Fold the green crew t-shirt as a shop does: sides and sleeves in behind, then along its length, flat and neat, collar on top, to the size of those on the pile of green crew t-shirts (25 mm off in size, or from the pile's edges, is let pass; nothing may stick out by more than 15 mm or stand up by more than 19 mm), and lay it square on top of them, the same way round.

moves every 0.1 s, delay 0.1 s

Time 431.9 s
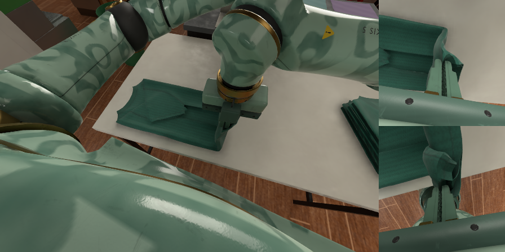C564 R523577288509600497595491472003e590531277 L538578340508600497596492472004e465542331 E524564

B492557500
B492557500
B492555500
B493551500
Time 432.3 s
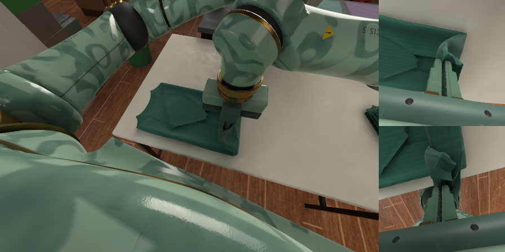C564 R523577288509600497595491472003e587530278 L539578340508600497596492472004e462542332 E524564

B494547500
B495542500
B495535500
B496527500
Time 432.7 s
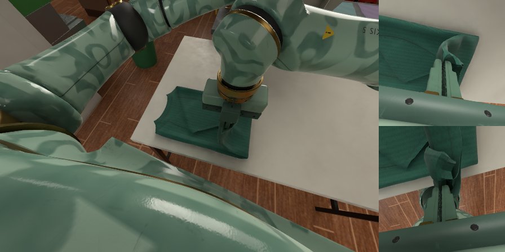C564 R523577288509600497595491472003e588530277 L539578340508600497596492472004e464542332 E524564

B498518500
B499509500
hold
hold
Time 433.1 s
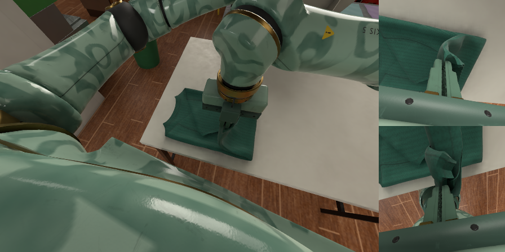C564 R523577288509600497595491472003e590530276 L539578340508600497596492472004e465542331 E524564

hold
hold
hold
hold
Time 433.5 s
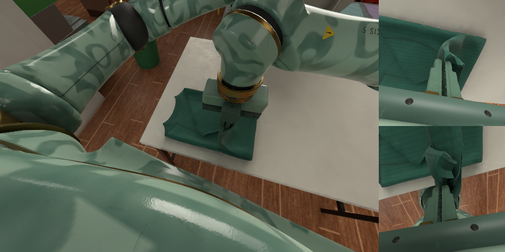C564 R523577288509600497595491472003e590531277 L539578340508600497596492472004e465542331 E524564

E497501
E481503
E457506
E438508
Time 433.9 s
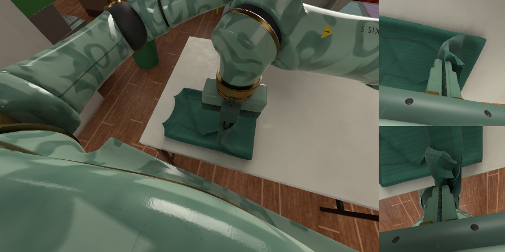C565 R521577289509600498596491475003e588530280 L535578342508600498597492475004e461542330 E522564

E439507
hold
hold
hold
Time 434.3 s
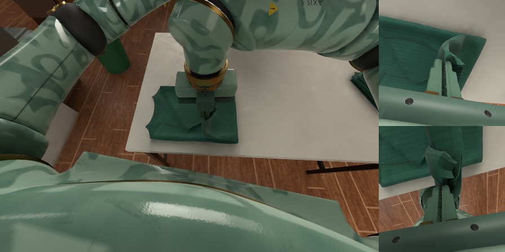C566 R508577292509600500600491498003e576530299 L509578347508600499600492498004e441541319 E509566

hold
hold
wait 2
R499497500 L498497499
R497495500 L495495499
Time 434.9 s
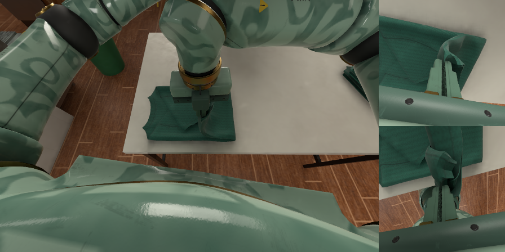C566 R507577293509600500600491499003e574530300 L508577347508600499600492499004e439541319 E508566

R495494500 L492493500500500499500
R495493500500500499500 L491492500
R495492500 L491491499500500499500
R495491500 L491491499
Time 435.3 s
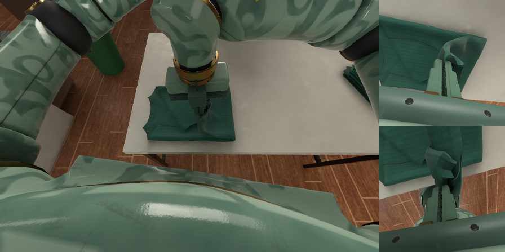C566 R505574293510600500599490499003e572527300 L504574347509600500600491499004e436540319 E508566

R495493499 L492492500500500499500
R496495500 L494494500
R498497500 L496496500
hold
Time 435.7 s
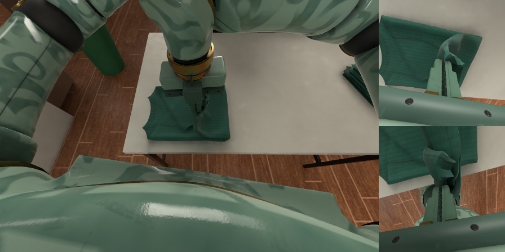C566 R504572293510600500600490499003e571526301 L502572347510599500599490499004e433538318 E508566

hold
hold
hold
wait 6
L500499499501500499500
